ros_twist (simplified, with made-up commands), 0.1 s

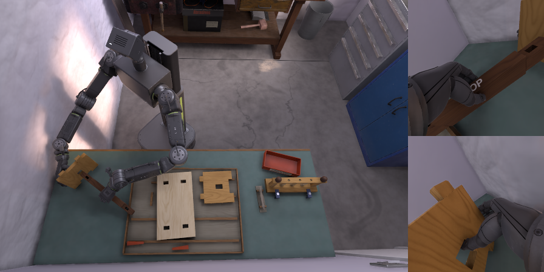R 695 42 97, -7 96 -26, 100 7 1, 71, tips 13 -2 104, 18 82 105, 4 82 105, -10 82 102, -24 78 91. L 625 247 95, 2 -30 -95, -100 -2 -2, 21, tips 13 -21 105, 18 -55 105, 3 -55 105, -10 -54 102, -22 -54 92. Base. Camera 509 748 1306, -36 -24 -90, -63 77 5

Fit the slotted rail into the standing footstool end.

right_twist: {linear: {x: -0.008, y: -0.004, z: -0.025}, angular: {x: -0.03, y: 0.00, z: 0.03}}
right_gripper: {position: 0.067}
right_thumb: {thumb_x: -0.011, thumb_y: -0.112, thumb_z: -0.010}
right_index: {index_x: -0.001, index_y: 0.070, index_z: -0.010}
right_middle: {middle_x: 0.000, middle_y: 0.040, middle_z: 0.000}
right_ring: {ring_x: 0.000, ring_y: 0.030, ring_z: 0.001}
right_little: {little_x: 0.000, little_y: 0.000, little_z: 0.000}
left_twist: {linear: {x: 0.007, y: -0.006, z: 0.008}, angular: {x: 0.15, y: -0.02, z: 0.00}}
left_gripper: {position: 0.007}
left_thumb: {thumb_x: 0.000, thumb_y: 0.000, thumb_z: 0.000}
left_index: {index_x: 0.000, index_y: 0.000, index_z: 0.000}
left_middle: {middle_x: 0.000, middle_y: 0.000, middle_z: 0.000}
left_ring: {ring_x: 0.000, ring_y: 0.000, ring_z: 0.000}
left_little: {little_x: 0.000, little_y: 0.000, little_z: 0.000}
cmd_vel: {linear: {x: 0.000, y: 0.000}, angular: {z: 0.00}}
